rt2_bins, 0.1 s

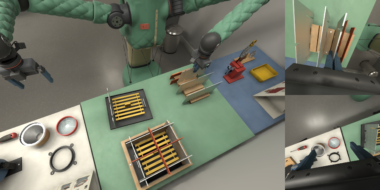R 601 -691 299, 0 0 -100, 0 100 0, 110. L 635 128 156, 0 0 -100, -99 -13 0, 3. Camera 1060 -351 810, -46 16 -87, 29 96 2

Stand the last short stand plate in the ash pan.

0 128 128 128 128 128 128 0 128 126 146 128 128 128 255
